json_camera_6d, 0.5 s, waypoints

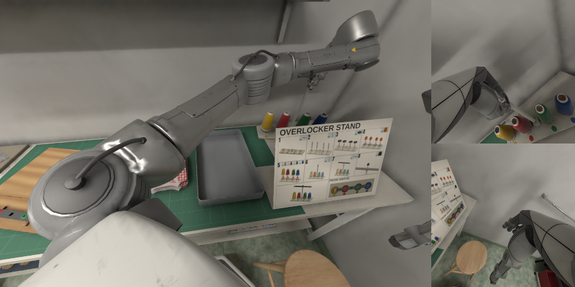R 310 129 191, 0 71 70, 99 7 -8, 104, tips 9 -10 133, 25 112 135, 7 113 135, -11 113 131. L 417 -258 632, 0 67 74, -2 74 -67, 4, tips 16 -37 134, 18 -64 135, 7 -49 68, -11 -46 60. Base. Camera 548, 0 -71 -70
{"right": {"position": [0.310, 0.129, 0.191], "rotation": [0.103, -0.698, 0.708, 0.995, 0.070, -0.076], "gripper": 0.104, "thumb": [0.009, -0.010, 0.133], "index": [0.025, 0.112, 0.135], "middle": [0.007, 0.113, 0.135], "ring": [-0.011, 0.113, 0.131]}, "left": {"position": [0.417, -0.258, 0.632], "rotation": [1.000, 0.018, -0.012, -0.022, 0.739, -0.673], "gripper": 0.004, "thumb": [0.016, -0.037, 0.134], "index": [0.018, -0.064, 0.135], "middle": [0.007, -0.049, 0.068], "ring": [-0.011, -0.046, 0.060]}, "base": [0.000, 0.000, 0.000]}

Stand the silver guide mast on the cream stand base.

{"right": {"position": [0.310, 0.129, 0.191], "rotation": [0.095, -0.698, 0.710, 0.995, 0.063, -0.071], "gripper": 0.104, "thumb": [0.009, -0.010, 0.133], "index": [0.025, 0.112, 0.135], "middle": [0.007, 0.113, 0.135], "ring": [-0.011, 0.113, 0.131]}, "left": {"position": [0.417, -0.255, 0.635], "rotation": [1.000, 0.018, -0.012, -0.021, 0.739, -0.673], "gripper": 0.000, "thumb": [0.024, -0.068, 0.120], "index": [0.023, -0.032, 0.119], "middle": [0.007, -0.049, 0.068], "ring": [-0.011, -0.045, 0.061]}, "base": [0.000, 0.000, 0.000]}
